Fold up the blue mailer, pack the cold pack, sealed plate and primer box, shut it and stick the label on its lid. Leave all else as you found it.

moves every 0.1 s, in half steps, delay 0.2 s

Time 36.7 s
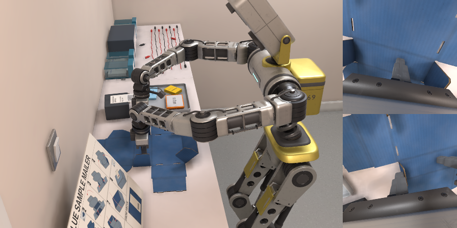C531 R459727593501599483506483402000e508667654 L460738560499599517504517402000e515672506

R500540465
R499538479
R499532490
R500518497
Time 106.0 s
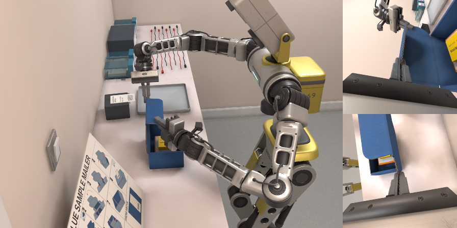C531 R463700597504587450400501493002e515663670 L474690548438493578488599499002e567705465

L497504503499500520500e511560555
L498500504499500520500e513578584
L500500503499500520500e512592623
L499498501499500520500e506590660
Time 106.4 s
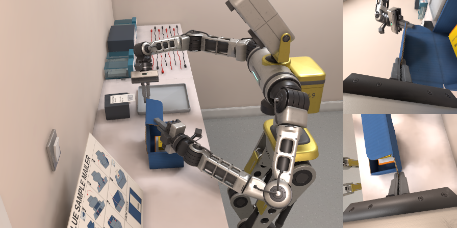C531 R463700597504587450400501494002e515663670 L474692548440484578472596498002e571721479

L499502501e495570681
L501500501503498483500e491534616
L503492503505498456500
L501490499504498460500
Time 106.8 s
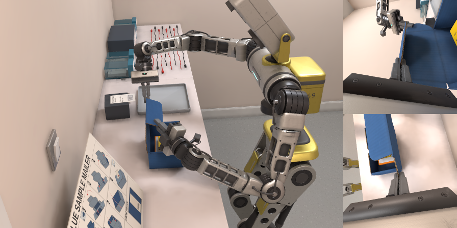C531 R463700597504586450400501493002e515663670 L474692548442479579463593497002e571734504

hold
hold
hold
hold
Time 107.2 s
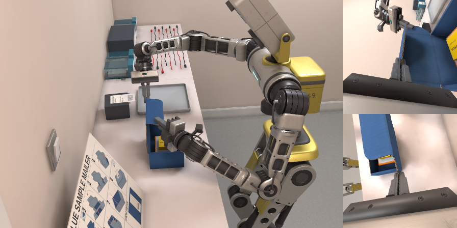C531 R463700597504587450400501494002e515663670 L474690548438492578485599499002e569734505

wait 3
L500500500500498500532
hold
R501502499
L500500500
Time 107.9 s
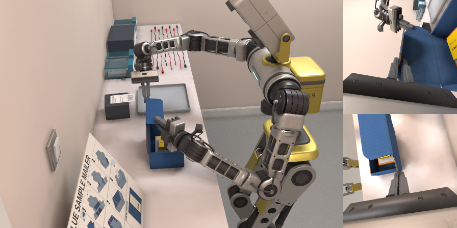C531 R463700597505587450400501494002e515663670 L474691548438492578485599499025e569734505

L510498488500500494500
L537494454500500483500e523496470
L551490429501498466500
L539488430500492448500
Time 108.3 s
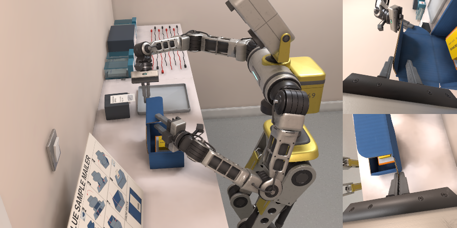C531 R463700597504587450400501493002e515663670 L476690546437494578488599499034e570734504

L513488444498486433500
L493488457496482426500e441442423
L483490464494478423500e417428436
L478490468492478422500e407416445
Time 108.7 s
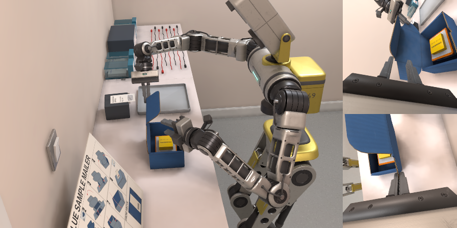C531 R463700597504587450400501494002e515663670 L482688531435526571536593499034e568724485

L477492472492478422500e403410462
L475498477492482422500e403408485
L471504484491486421500e410396489
L463510491488490420500e420382491
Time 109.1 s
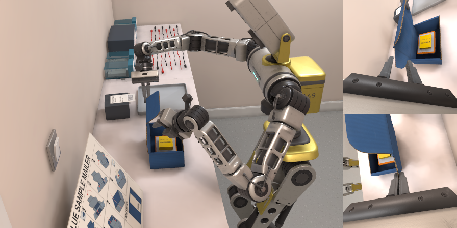C531 R463700597504587450400501494002e515663670 L477686525452565559582558503034e547706477

L462520495488492426500e431390505
L466534508492494439500e444420523
L474538516494496459500e460452527
L487524510498498480500e481478515
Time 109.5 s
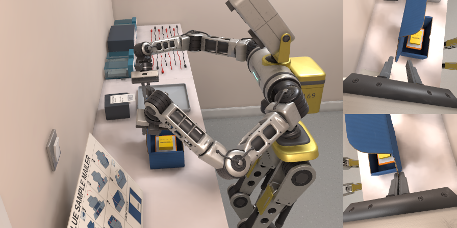C531 R463700597505587450400501494002e515663670 L470690524487585552599512506034e535687477

hold
L500500500
L499500501499500501500
hold
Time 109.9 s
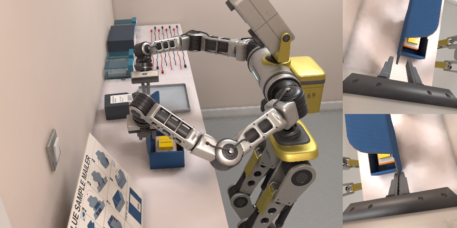C531 R463700597505587450400502494002e515663670 L468694525498586550600498507034e529681480

hold
L498514507501502501500e502500496
L494528514500504503500e503500494
L494530517e504508499
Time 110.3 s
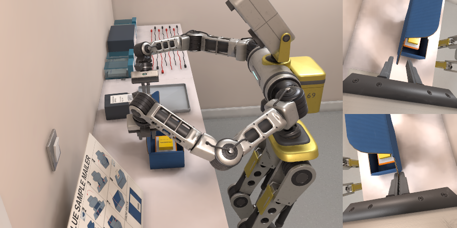C531 R463700597505587450400502494002e515663670 L468694526498587550600498507034e529681480

L498526516e501510501
L500516508
L500506503
hold
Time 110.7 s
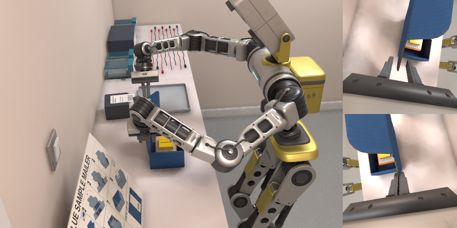C531 R463700597505587450400502494002e515663670 L467700529498587550600499505034e530682480

hold
L499500499500500500466
hold
hold
hold
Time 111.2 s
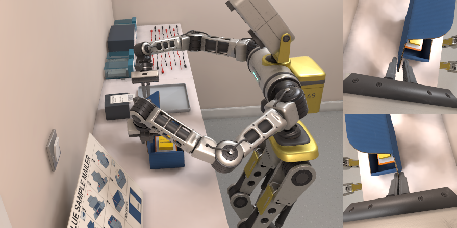C531 R463700597505587450400502493002e515663670 L467701529498587550600499505003e530682480

R500502500500504500500 L500498503501496501500
R507502502500530506500 L506500506500472506500
R516502502498560510500 L512500510501444510500
R518504499497574511500 L517502515503428511500
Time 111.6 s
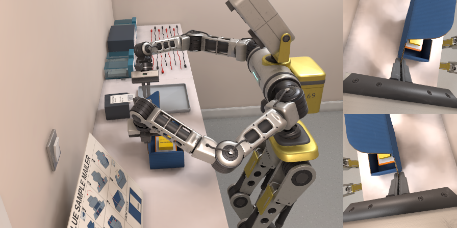C531 R463700597502587450400501497002e515663671 L467700529496587550600500509002e530682480

R516506496497578511500 L514502517504424510500
R507506493494580508500 L505504523505422509500
R502506490494582506500e494500494 L499504528507420507500
R496508487491584505500e478506471 L495506532508416506500e482522528
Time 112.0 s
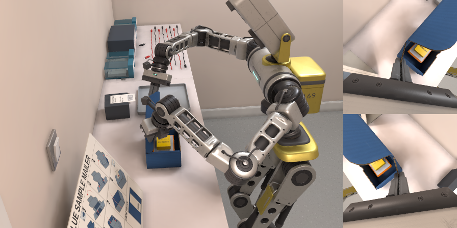C531 R467700597468584456413493549002e522661681 L470701532464584540581507559002e540687471

R492510486488588508500e466508452 L491506537510414510500
R488512484487586512500e459510439 L489510538511416514500
R488514484484580518500e459510434 L486512538514422520500
R489520488485566528500e468512440 L488516534513438529500e472512543
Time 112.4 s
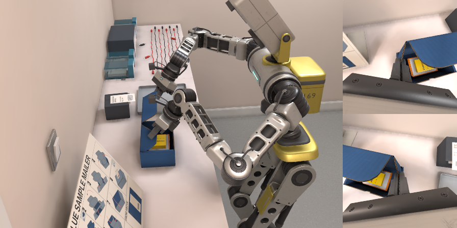C531 R467701594442579479460495592002e519661677 L469702539440579514529505595002e537691476

R493526498488538539500e484524466 L494524525509464541500e493498504
R498528504492514541500e496532490 L500524517502488542500e503480480
R501522504498502527500 L503516511498502530500e499452470
R501514501501498516500 L503510506497506517500e488422473
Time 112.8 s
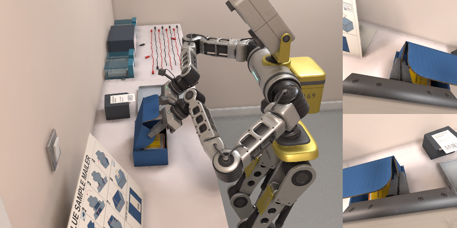C531 R465706593418557498499502600002e513666666 L468706545418557493490498600002e533693482

R503512500503496511500 L501508504495506513500e479400481
R503512500504494510500e501498501 L504508507497508511500e475384496
R503512500504492510500e496472496 L504508507497508511500e471364513
R504512496504492510500e489440480 L505510509497508511500e469354546
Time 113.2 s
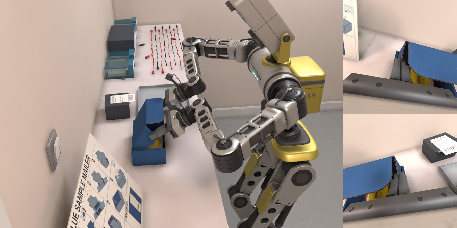C531 R466708594412548497498501600002e513668666 L468708546413548494493499600002e530679478

R506514494503492511500e486408456 L505512509495510510500e471344580
R501510499503494509500e491410453 L500508497494508508500e482368583
R500506500504494502500e496448473 L499502496e497428549
L497500497497502500500
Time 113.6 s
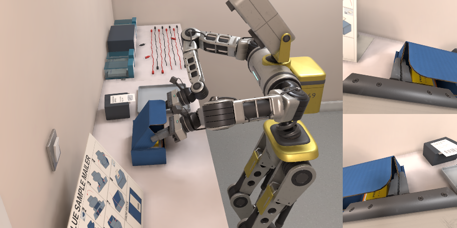C531 R467709594408539495494500600002e511657662 L469710546408539497496500600002e524650487

L497500497
hold
L497500497500498500540
L497500500500498500540
L497500500500500500540
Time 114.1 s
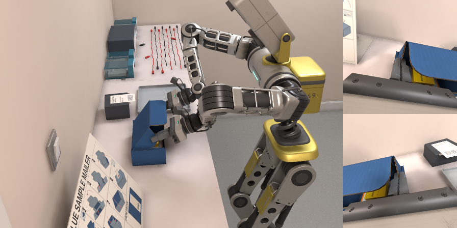C531 R467710594408539494492498600002e511651659 L469710545408539498498502600002e524640493

L500500500500500500516
hold
hold
L517494498
